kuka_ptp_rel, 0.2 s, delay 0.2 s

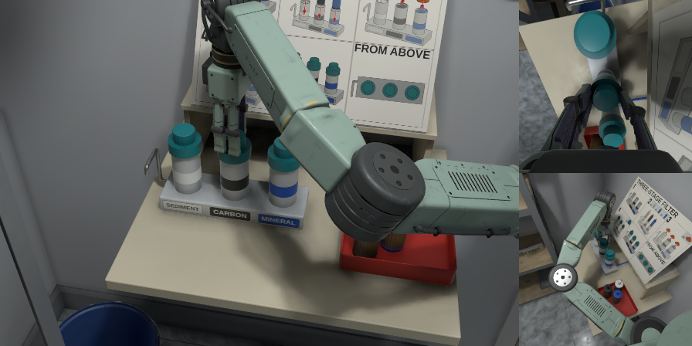R joints -51 108 74 87 72 107 137, 745 39 167, 0 0 -100, 3 -100 0, 47. Torso joints 558. Base. Camera 398 799 791, 28 -71 -65, -93 -38 1

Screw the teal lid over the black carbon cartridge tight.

PTP_REL {A1 -0.49, A2 1.65, A3 1.53, A4 0.05, A5 -1.60, A6 -1.49, A7 -18.58}
